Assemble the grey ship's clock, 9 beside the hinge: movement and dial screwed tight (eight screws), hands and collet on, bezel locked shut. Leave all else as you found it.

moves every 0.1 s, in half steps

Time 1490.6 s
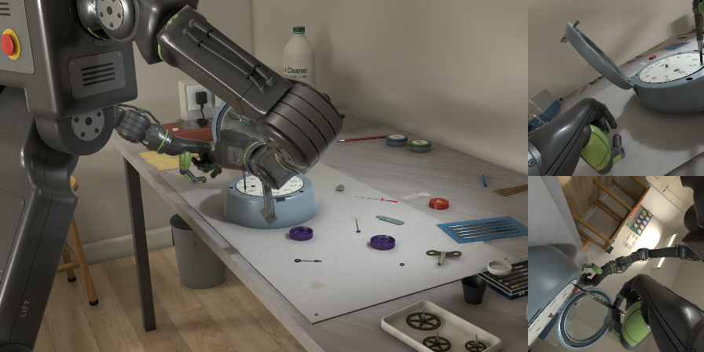C519 R486603577518507598402499518000t517536606i519553608m507546563r490543556l478542551e510561461 L463636621537593492413532463003t517466607i518440607m506457574r490460566l479461559e357567632

hold
hold
hold
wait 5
Re484516492
Rt504512495i504484486e469528482
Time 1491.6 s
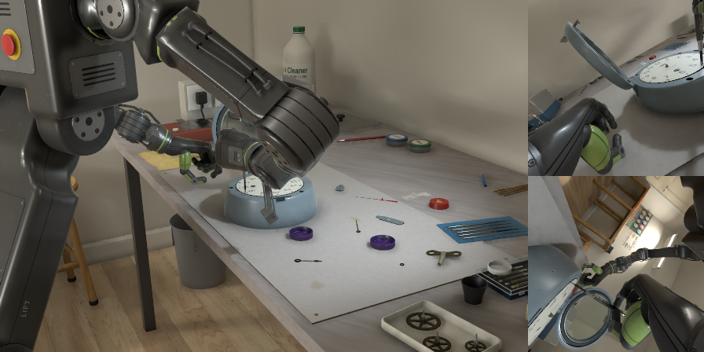C519 R486603577518507598402499518000t517536606i519553608m507546563r490543556l478542551e509562460 L463636621537593492413532463003t517466607i518440607m506457574r490460566l479461559e357567632

Re462532482
Re461532483
Re460534485
Re456536487
Re452538489
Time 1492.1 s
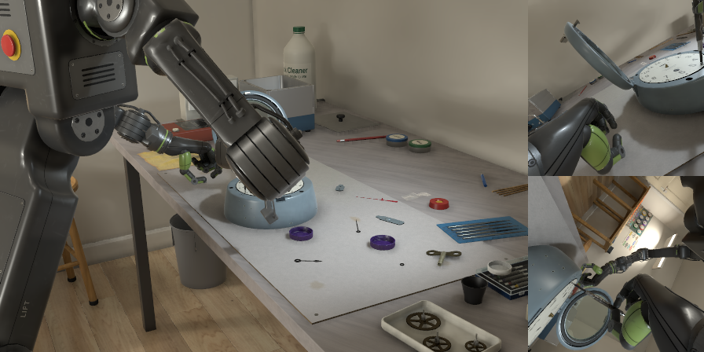C519 R486603577518507598402499518000t517536606i519553608m507546563r490543556l478542551e499571456 L463636621537593492413532463003t517466607i518440607m506457574r490460566l479461559e357567632

Re447538493
Re443540496
R500502500e435544500
Re429548506
R498504499500506500500e430540504
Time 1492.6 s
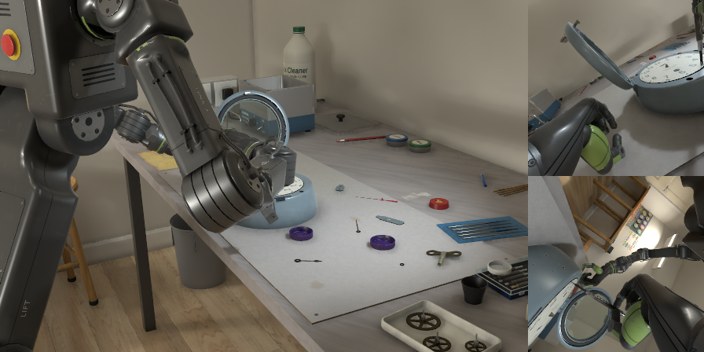C519 R486603577519507598402499519000t517536606i519553608m507546563r490543556l478542551e484581456 L463636621537593492413532463003t517466607i518440607m506457574r490460566l479461559e357567632

R496504499500520500500e437526494
R496504499498530499500
R497504501498536499500
R497504501500536500500
R497504501500536500500
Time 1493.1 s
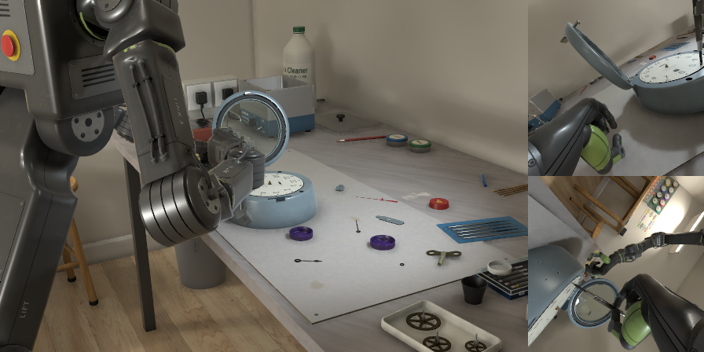C519 R486603577545507589411499546000t517536606i519553608m507546563r490543556l478542551e470585453 L463636621537593492413532463003t517466607i518440607m506457574r490460566l479461559e357567633

R497504501500536500500
R497504501500536500500
R499504502500536500500
R499504502500538500500
R499504502500538500500
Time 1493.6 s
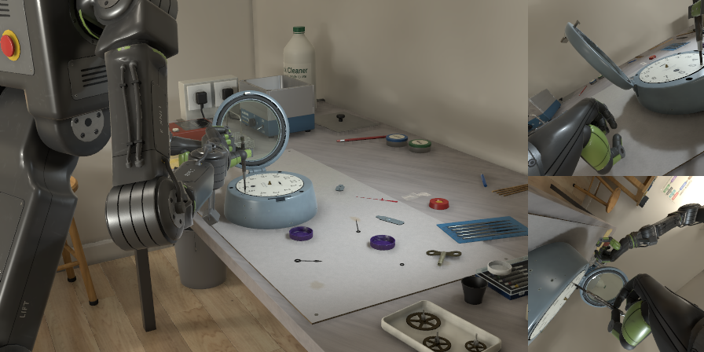C519 R487603577572506569431499573000t517536606i519553608m507546563r490543556l478542551e458587453 L463636621537593492413532463003t517466607i518440607m506457574r490460566l479461559e357567633

R499504502498536499500
R498504503498536499500e458514523
R499504502500536500500
R499502502500536500500e429516534
R499504502499536502500e447516537
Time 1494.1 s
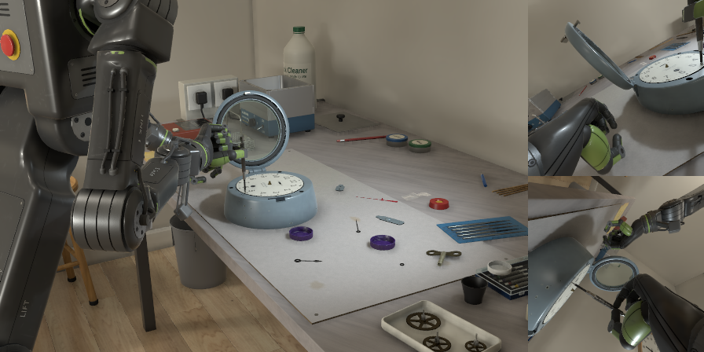C519 R487603577591506541459500591000t517536606i519553608m507546563r490543556l478542551e444591459 L463636621537593492413532463003t517466607i518440607m506457574r490460566l479461559e357567632

R501504503500536500500e464516539
R502504504500536500500e474516543
R501504503500530500500e482514538
R500502500500516500500
R501502498500506500500
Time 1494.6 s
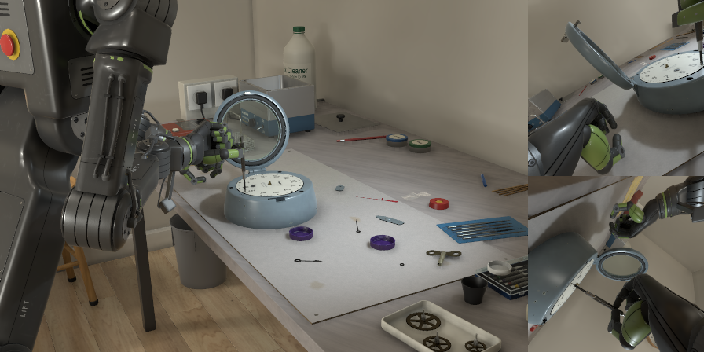C519 R487603577598506519481500598000t517536606i519553608m507546563r490543556l478542551e437594468 L463636621537593492413532463003t517466607i518440607m506457574r490460566l479461559e357567632

hold
hold
hold
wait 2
R501496498e510502499
R503492499500494500500t503512496i504484485e524502492
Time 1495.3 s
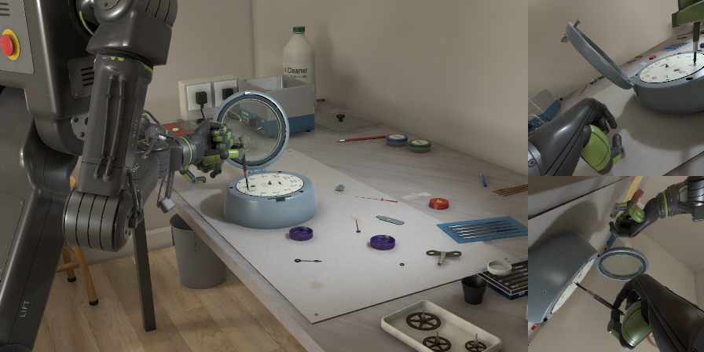C519 R487603576598507519481500598000t518536606i519552608m507545563r490543556l478542551e437595469 L463636621537593492413532463003t517466607i518440607m506457574r490460566l479461559e357567632

R503490499500470500500e565492460
R502492494500444500500
R502494489502430501500
R504496491502430501500
R503498495500440500500
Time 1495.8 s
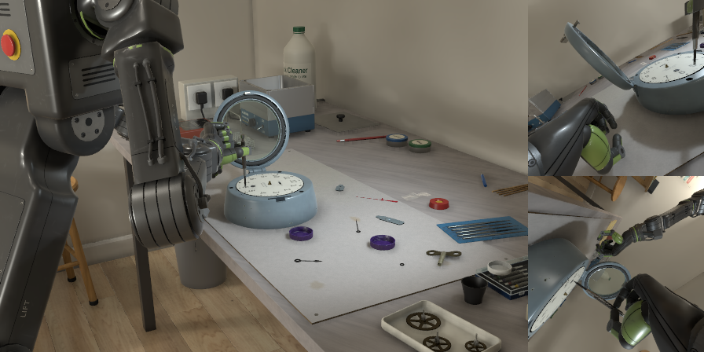C519 R487601577574506567433499574000t519536607i519552608m507546563r490543556l478542551e464587453 L463636621537593492413532463003t517466607i518440607m506457574r490460566l479461559e357567632

R501502496500448500500e488492485
R498502496500452500500e487502498
R498496496502444501500
R502498497500434500500
R508498496500428500500
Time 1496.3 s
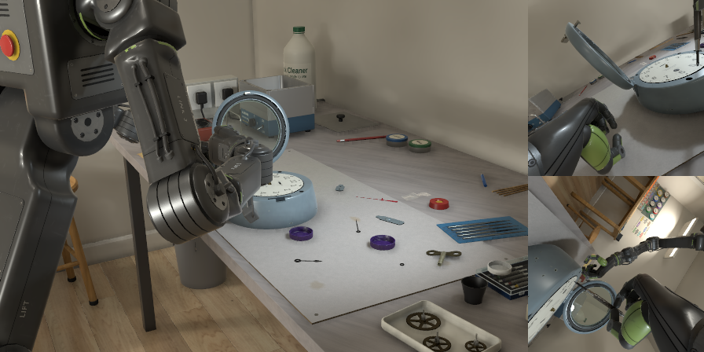C519 R486602577529507595404500529000t519536607i519552608m507546563r490543556l478542551e472584453 L463636621537593492413532463003t517466607i518440607m506457574r490460566l479461559e357567632

R507498497502428501500
R506498499502428501500
R503498499500428500500e585500585
R503498499498428499500
R502498501500430500500
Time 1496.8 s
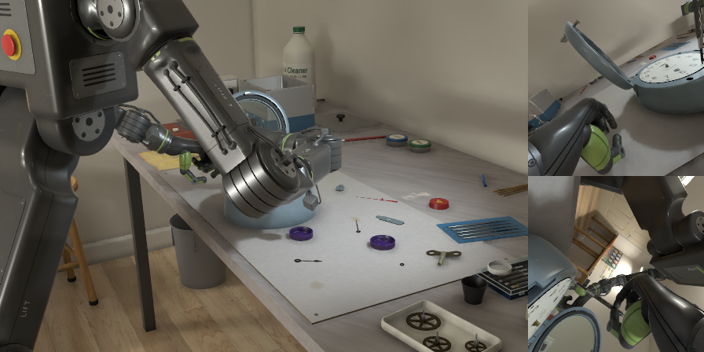C519 R485601577464507593407499464000t519536607i519552607m507546563r490543556l478542551e496583472 L463636621537593492413532463003t517466607i518440607m506457574r490460566l479461559e357567632

R502500501500454500500
R497504501498482499500
hold
hold
hold
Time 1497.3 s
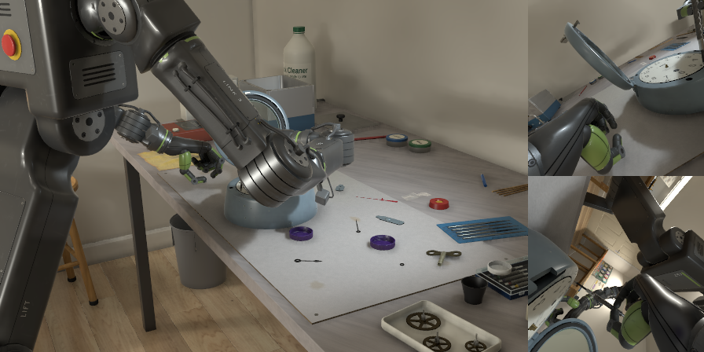C519 R485602576451507587413499451000t519536607i519552607m507546563r490543556l478542551e501583481 L463635621537593492413532463003t517466607i518440607m506457574r490460566l479461559e356567632

hold
hold
hold
hold
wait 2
R498498499501500496500
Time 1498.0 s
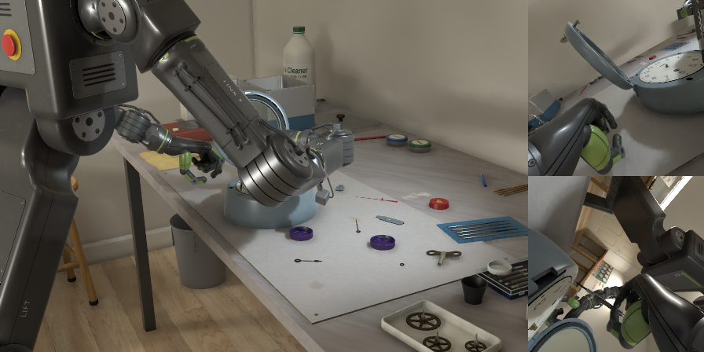C519 R485602577451507587413499451000t519536607i519552607m507546563r490543556l478542551e501583481 L463636621537593492413532463003t517466607i518440607m506457574r490460566l479461559e357567632

R498498499501500491500
R498498499501500488500
R498496499499500490500
hold
R498498499501500498500
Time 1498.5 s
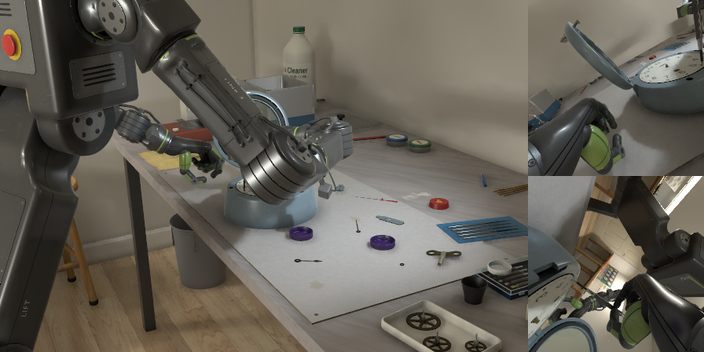C519 R485602577452511587413506451000t519536607i519552607m507546563r490543556l478542551e502582480 L463636621537593492413532463003t517466607i518440607m506457574r490460566l479461559e357567632

hold
hold
hold
hold
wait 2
R499500497
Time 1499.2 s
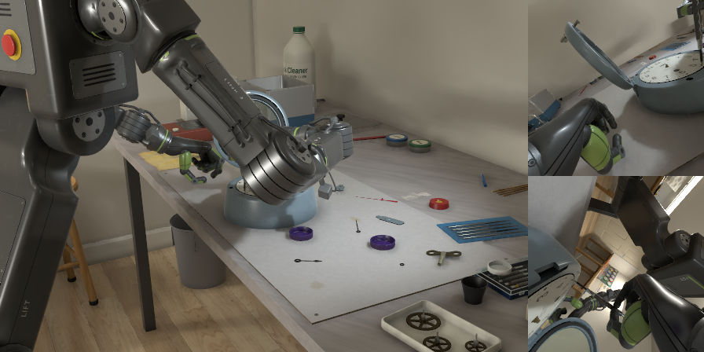C519 R485602577452510587413506451000t519536607i519552607m507546563r490543556l478542551e502582480 L463636621537593492413532463003t517466607i518440607m506457574r490460566l479461559e357567632

R499504497t500512495
R498504499500502500500
R496504499498514499500
R494504498498528499500
R495504497500536500500
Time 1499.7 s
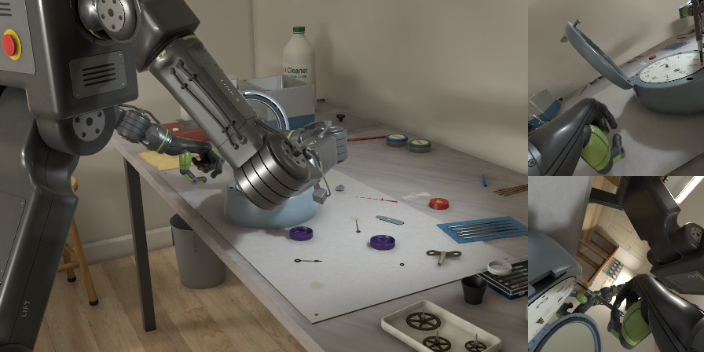C519 R485603577464511593407506463000t517536607i519552608m507546563r490543556l478542551e500582475 L463636621537593492413532463003t517466607i518440607m506457574r490460566l479461559e357567632

R495504497500538500500
R497502498498536499500
R497502498498536499500
R496502499500538500500
R494502498501538498500e450506459
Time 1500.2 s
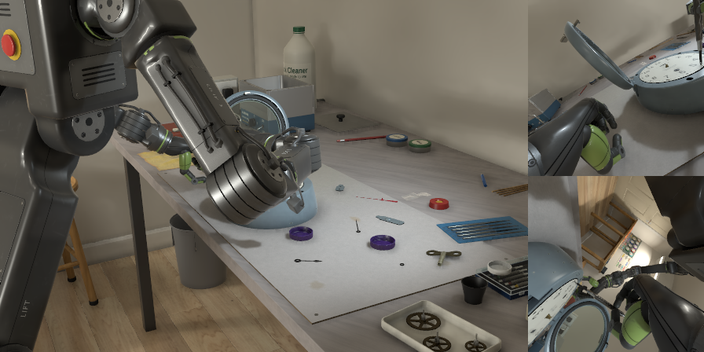C519 R486603577497511599400506497000t517536607i519552608m507546563r490543556l478542551e491581462 L463636621537593492413532463003t517466607i518440607m506457574r490460566l479461559e357567632

R497502498501536498500
R497502498500536500500
R496502499500536500500
R496504499500538500500
R496504499498538499500
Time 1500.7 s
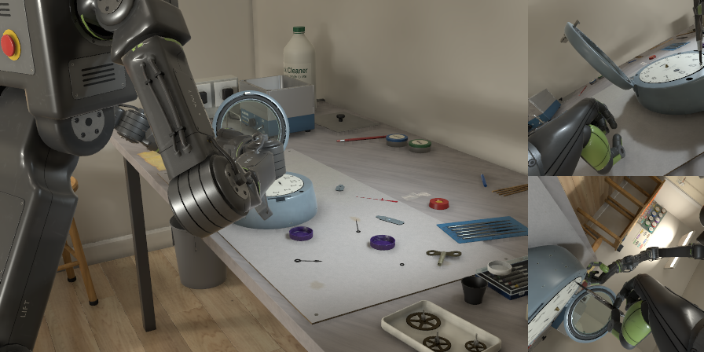C519 R486603577530511595405507530000t517536607i519552608m507546563r490543556l478542551e479582454 L463636621537593492413532463003t517466607i518440607m506457574r490460566l479461559e357567632

R496504499498536499500
R497504501500536500500
R496502502500536500500
R495500504500532500500e572468504
R497500501500530500500e594462514
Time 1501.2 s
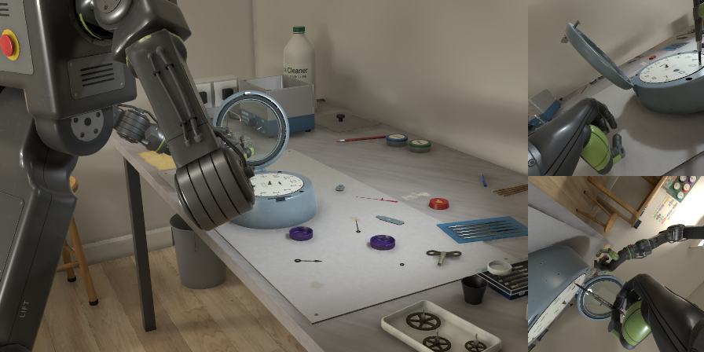C519 R486603577558511581419507558000t517536607i519552608m507546563r490543556l478542551e482579451 L463635621537593492413532463003t517466607i518440607m506457574r490460566l479461559e357567632

R502500497500530500500e550486519
R498500499500532500500
R494500501500534500500
R493500500500536500500
R496500502499536497500
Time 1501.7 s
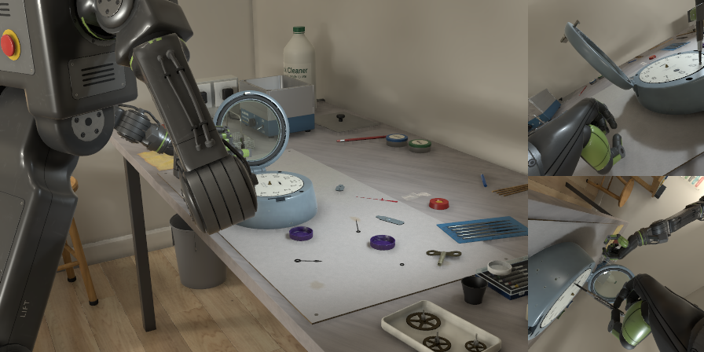C519 R487603576581511558441507580000t517536607i519552608m507546563r490543556l478542551e482582456 L463636621537593492413532463003t517466607i518440607m506457574r490460566l479461559e357567632

R496500502498536499500
R499500502500536500500
R499500502500536500500
R499500502500536500500e430536537
R499500502500536500500
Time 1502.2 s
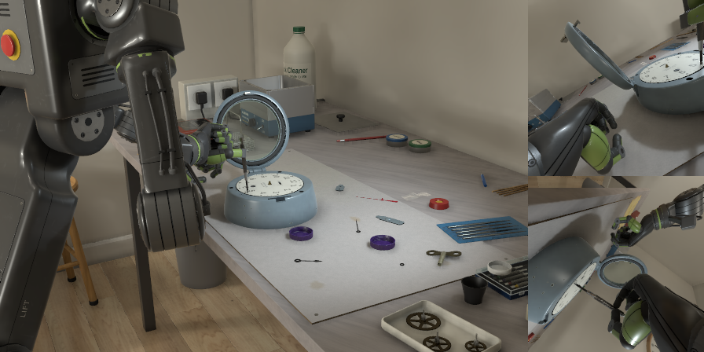C519 R488603576595511529471507595000t517536607i519552608m507546563r490543556l478542551e464593464 L463636621537593492413532463003t517466607i518440607m506457574r490460566l479461559e357567632

R499500502501532498500
R500500500501518498500
hold
R501500498
hold
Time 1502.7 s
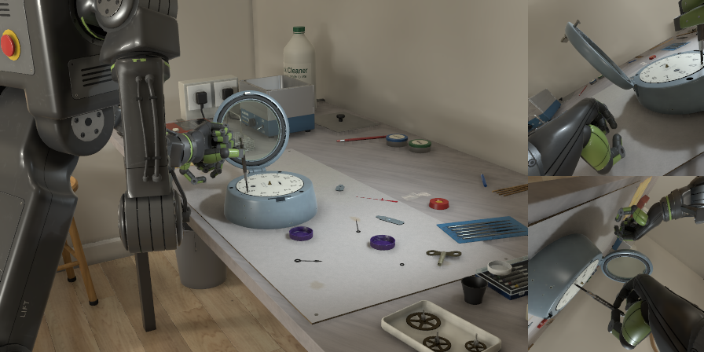C519 R488603576598510518482507598000t517536607i519552608m507546563r490543556l478542551e456597469 L463636621537593492413532463003t517466607i518440607m506457574r490460566l479461559e357567632

hold
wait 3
R500492500
R502486501500494500500
R504486498502470501500
R503490495502444501500
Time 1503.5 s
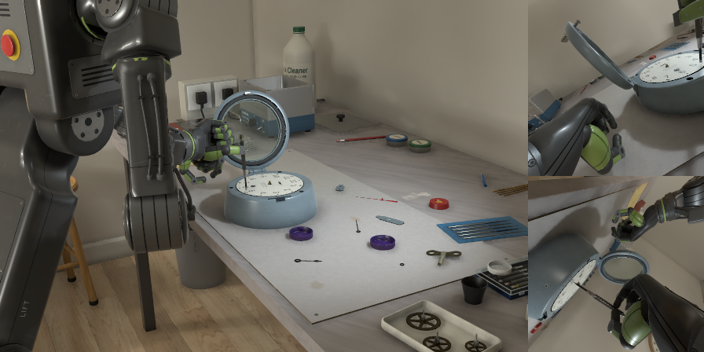C519 R488602577596510527472507596000t517536607i519552608m507546563r490543556l478542551e461595466 L463636621537593492413532463003t517466607i518440607m506457574r490460566l479461559e357567632

R502494489502430501500
R504496491502430501500
R504498493500440500500
R502496497500450500500
R498496499502454501500
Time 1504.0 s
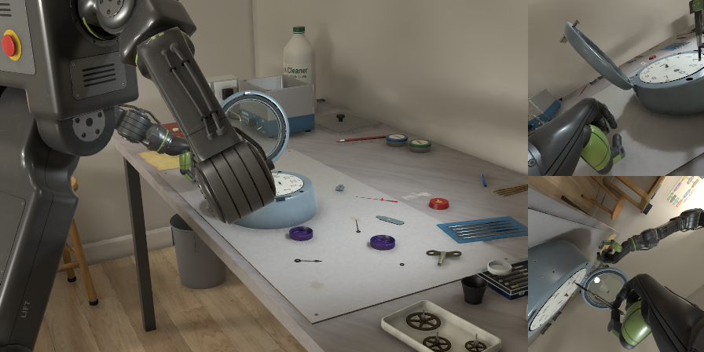C519 R487601577565510575424507565000t517536607i519552608m507546563r490543556l478542551e489576453 L463636621537593492412532463003t517466607i518440607m506457574r490460566l479461559e357567632

R498500499500456500500
R499504494498456499500e448522492
R500500493500456500500
R502496497502448501500
R504498498500436500500t503512495i504485486
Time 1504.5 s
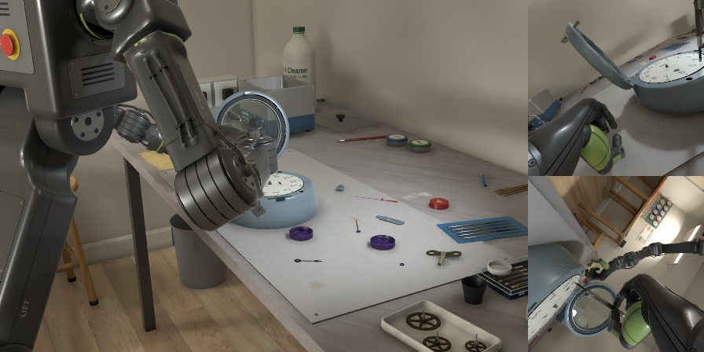C519 R486601577527511596404507527000t517536607i519552608m507546563r490543556l478542551e483579453 L463636621537593492413532463003t517466607i518440607m506457574r490460566l479461559e357567632

R506498499500430500500
R504498501502428501500
R503498499502428501500
R503496499500426500500
R500498500498442499500
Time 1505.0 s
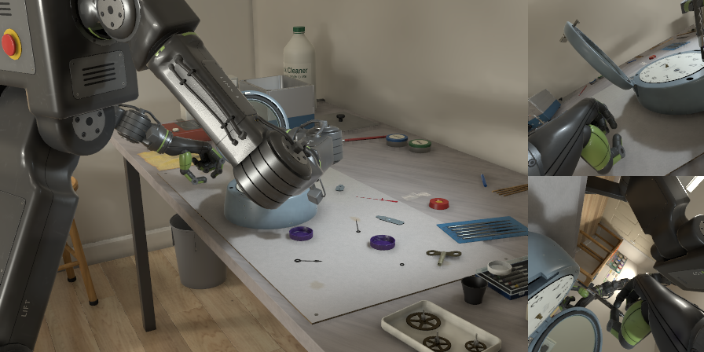C519 R486601577463510592408506462000t519536607i519552607m507546563r490543556l478542551e502580474 L463636621537593492412532463003t517466607i518440607m506457574r490460566l479461559e357567632

R500500500498472499500
R496502499
hold
hold
hold
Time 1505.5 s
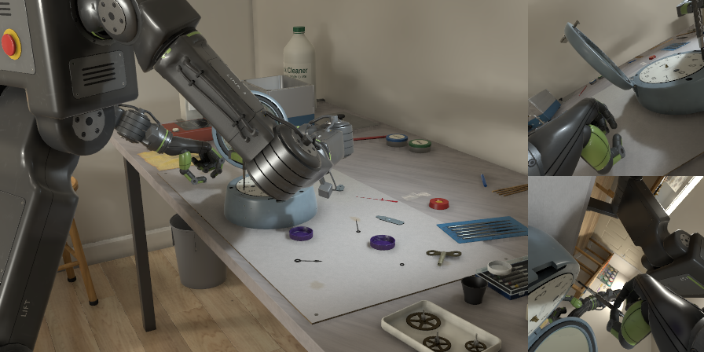C519 R485602576452510587413506451000t519536607i519552607m507545563r490543556l478542551e504580479 L463636621537593492413532463003t517466607i518440607m506457574r490460566l479461559e356567632

hold
hold
hold
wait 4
Rt500512494
hold
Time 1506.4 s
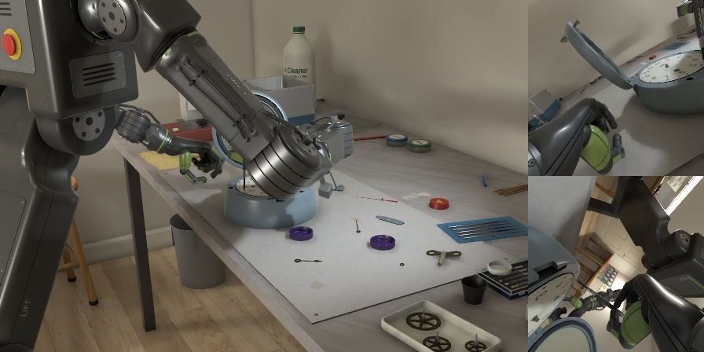C519 R485602577452511587413506451000t519536606i519552607m507545563r490543556l478542551e504580479 L463636621537593492413532463003t517466607i518440607m506457574r490460566l479461559e357567632

hold
R497498498501510498500
R497500498502520497500
R495500497502522497500
R496498499504524498500
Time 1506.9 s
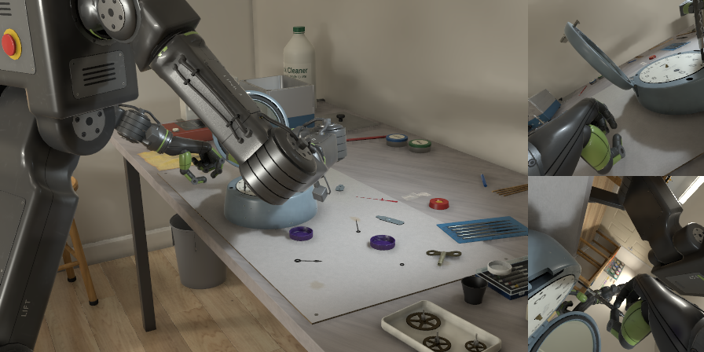C519 R485602577464510593407509463000t519536606i519552607m507545563r490543556l478542551e502579474 L463636621537593492413532463003t517466607i518440607m506457574r490460566l479461559e357567632

R496500499504524498500e474506466
R496500499502522497500
R496498499501514498500
R498498499
hold
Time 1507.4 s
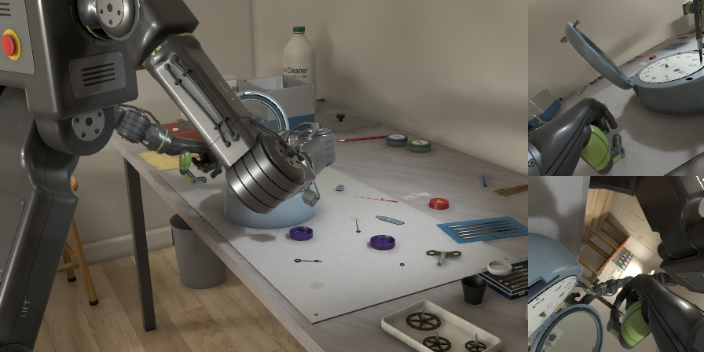C519 R485602577477509597403510476000t519536606i519552607m507545563r490543556l478542551e498580467 L463636621537593492413532463003t517466607i518440607m506457574r490460566l479461559e357567632

hold
hold
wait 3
R496500499
R496504499
R498506499500502500500
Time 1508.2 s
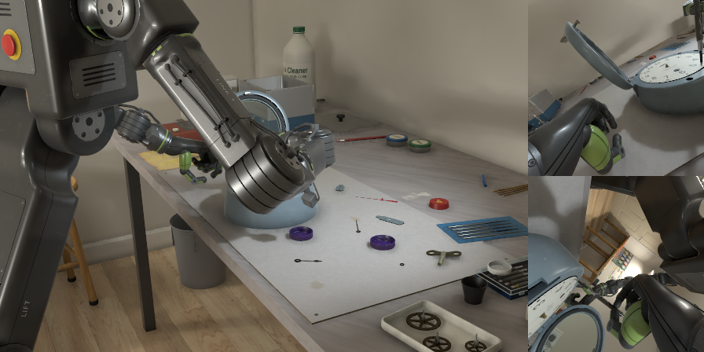C519 R485603577477509597403510476000t519536606i519552607m507545563r490543556l478542551e498580467 L463636621537593492413532463003t517466607i518440607m506457574r490460566l479461559e357567632

R498506499500514500500
R496508499498526499500
R494506498498532499500
R495504497500532500500
R497504498500532500500
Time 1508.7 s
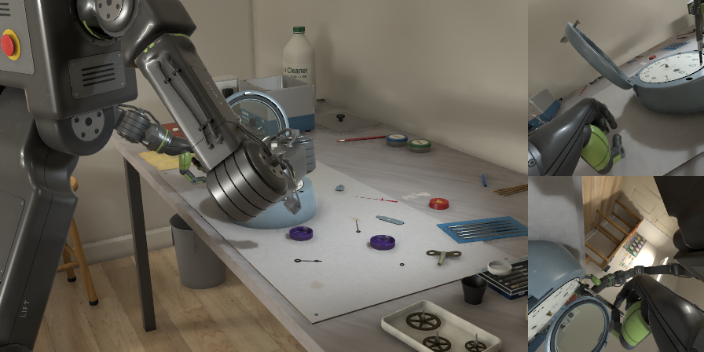C519 R485603577501509600401510500000t517536606i519552607m507545563r490543556l478542551e492580460 L463636621537593492413532463003t517466607i518440607m506457574r490460566l479461559e357567632

R497504498500534500500
R498504499500534500500
R498504499500534500500
R496504499498534499500
R496504499498534499500
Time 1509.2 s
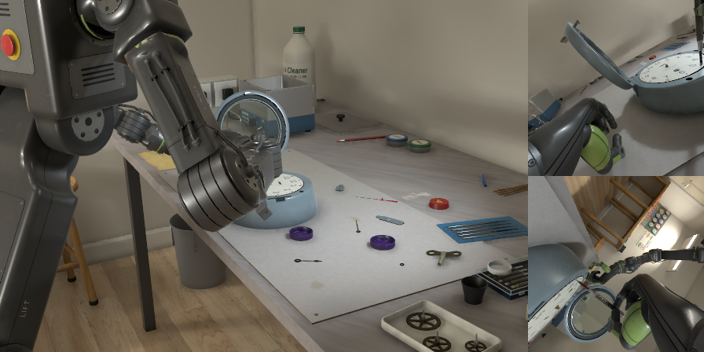C519 R486603577531509595405511530000t517536606i519552607m507546563r490543556l478542551e483580453 L463636621537593492413532463003t517466607i518440607m506457574r490460566l479461559e357567632

R498504499500532500500
R498504499500530500500
R498504499500520500500
hold
hold
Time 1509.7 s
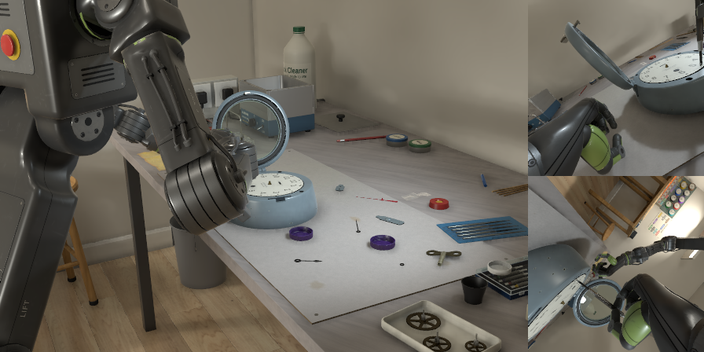C519 R486603577547508588412511546000t517536606i519552607m507546563r490543556l478542551e478580451 L463636621537593492413532463003t517466607i518440607m506457574r490460566l479461559e357567632

hold
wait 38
Rt502512496
hold
hold
hold
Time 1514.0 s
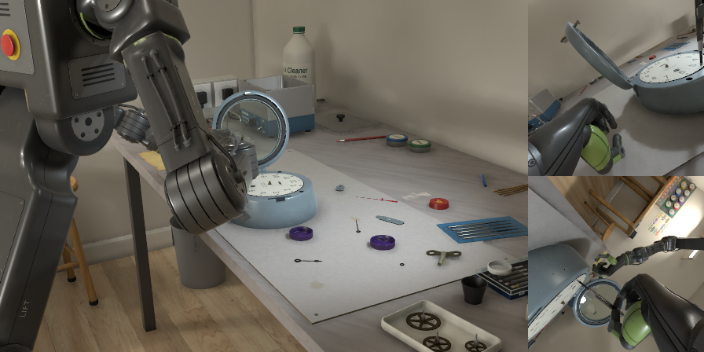C519 R486603577547508588412511546000t517536606i519552607m507546563r490543556l478542551e478580451 L463636621537593492413532463003t517466607i518440607m506457574r490460566l479461559e357567632

hold
hold
hold
hold
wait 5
R498506499499514502500
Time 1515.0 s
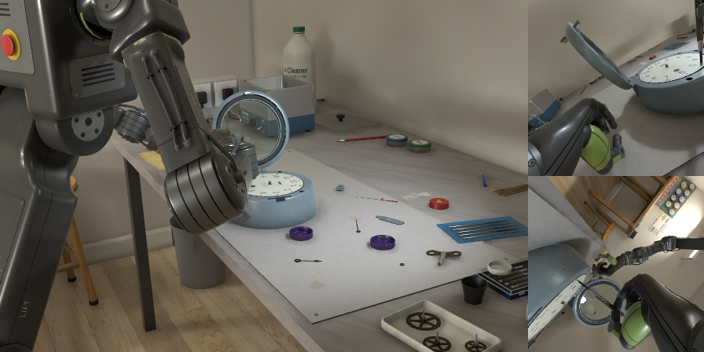C519 R486603577547508588412511546000t517536606i519552607m507545563r490543556l478542551e478580451 L463636621537593492413532463003t517466607i518440607m506457574r490460566l479461559e357567632

R496506502499526502500
R496504502500530500500
R500504500498530499500e549490521
R500504500498530499500e518506519
R497504501498532499500
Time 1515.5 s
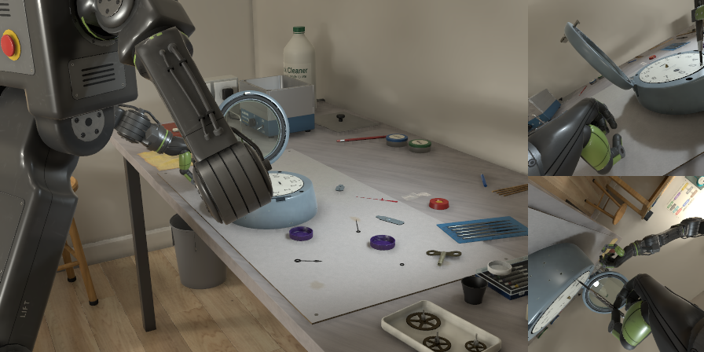C519 R487604577568509573427511567000t516536606i519552607m507545563r490543556l478542551e487578454 L463636621537593492413532463003t517466607i518440607m506457574r490460566l479461559e357567632

R496504499500532500500
R496504499500532500500
R497504501499530502500
R497504501497530501500
R498504499498532499500
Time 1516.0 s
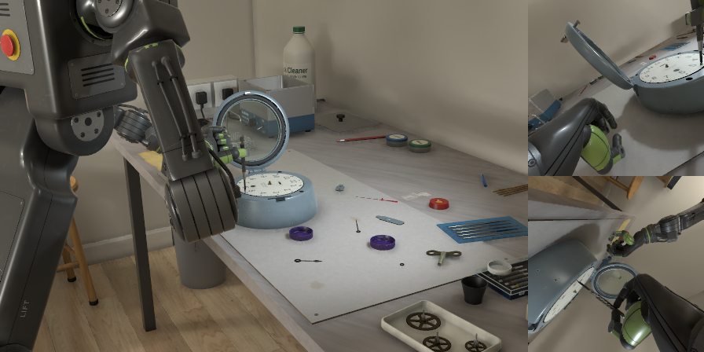C519 R487604577586509551449511585000t516536607i519552607m507545563r490543556l478542551e474588459 L463636621537593492413532463003t517466607i518440607m506457574r490460566l479461559e357567632

R498504499500532500500
R497504501500532500500
R497504501500528500500t504513495e447526532
R498504499499518502500
hold
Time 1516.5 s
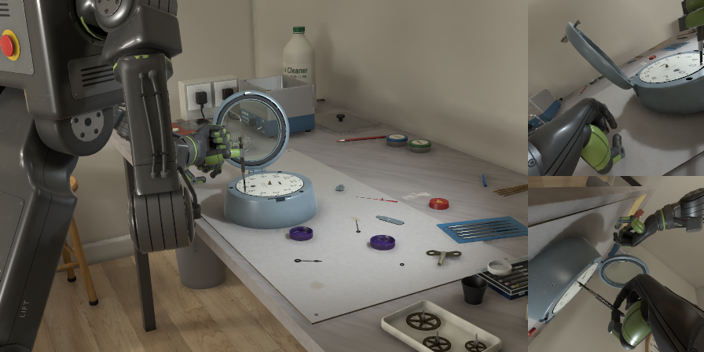C519 R487604576596509528471510595000t517536607i519552607m507545563r490543556l478542551e460595466 L463636621537593492413532463003t517466607i518440607m506457574r490460566l479461559e357567632

hold
hold
hold
hold
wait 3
R501504498498512499500
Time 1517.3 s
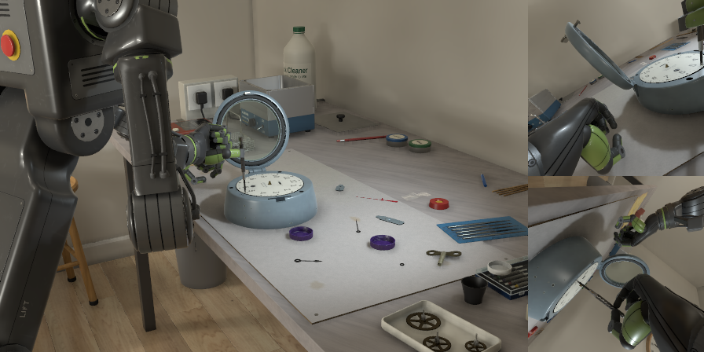C519 R487604576596509527473511596000t517536607i519552607m507545563r490543556l478542551e460595466 L463636621537593492413532463003t517466607i518440607m506457574r490460566l479461559e357567633

R502504501498522499500
R499504502500526500500
R500504500500528500500
R500504500499528502500e471514543
R501504498499526502500e491512542
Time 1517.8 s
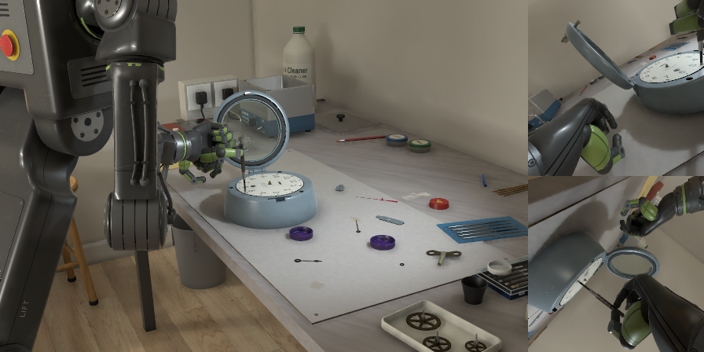C519 R487604576600509503497511599000t517536607i519552607m507545563r490543556l478542551e449599475 L463636621537593492413532463003t517466607i518440607m506457574r490460566l479461559e357567633

R501504498500516500500
R501504498
hold
hold
hold
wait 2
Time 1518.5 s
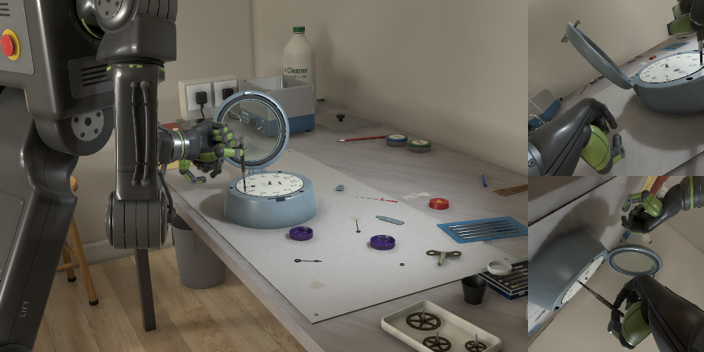C519 R487604576600508498501510599000t517536607i519552607m507545563r490543556l478542551e449600479 L463636621537593492413532463003t517466607i518440607m506457574r490460566l479461559e357567632

R501504498500512500500e503506521
R503504499500522500500e504510541
R502504501499526502500e503510550
R500504500499528502500e500508550
R503504499500528500500
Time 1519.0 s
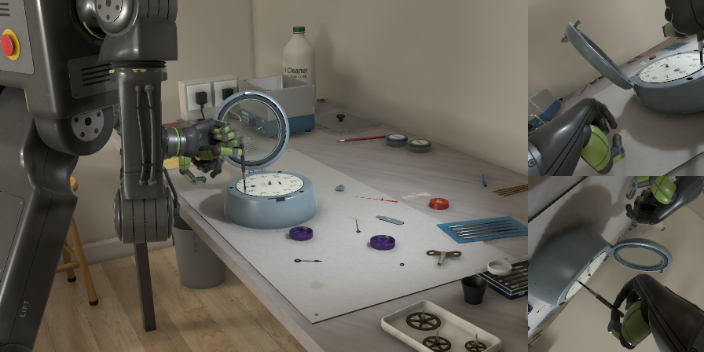C519 R488604576597509478522510597000t517536607i519552607m507545563r490543556l478542551e449602488 L463636621537593492413532463003t517466607i518440607m506457574r490460566l479461559e357567632

R503504499500526500500
R501504498499516502500
hold
R501504496
hold
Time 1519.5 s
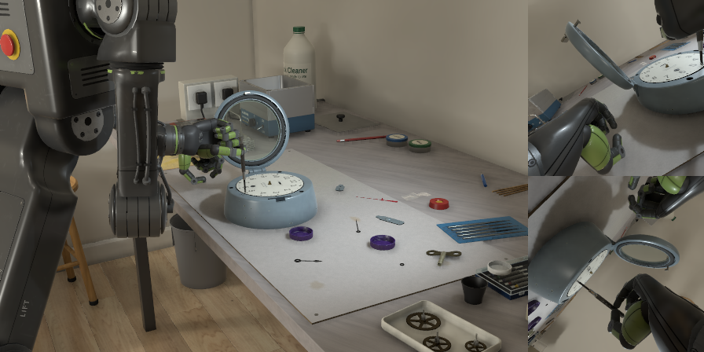C519 R488604576595509469530511595000t517536607i519552607m507545563r490543556l478542551e446602494 L463636621537593492413532463003t517466607i518440607m506457574r490460566l479461559e357567632

hold
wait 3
R502504497498510499500 L491492518
R502504497498518499500 L478484536
R501504498500520500500e500502536 L472480549
R501504498500520500500e516502537 L471480548
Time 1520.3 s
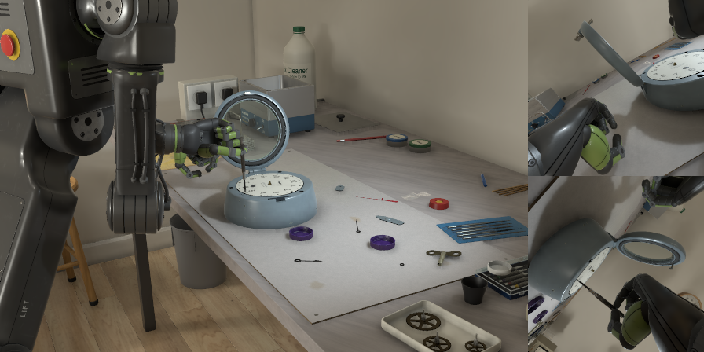C519 R488604575591508459540511591000t517536607i519552607m507545563r490543556l478542551e445602499 L459633628537592492413532463003t517466607i518440607m506457574r490460566l479461559e353563634

R503504499500520500500e519500539 L473482544
R504504498499520502500e519498539 L480482537
R502504497499520502500e521498541 L486488524
R502504497500520500500e519498539 L490492515
R501504496500514500500 L496494507
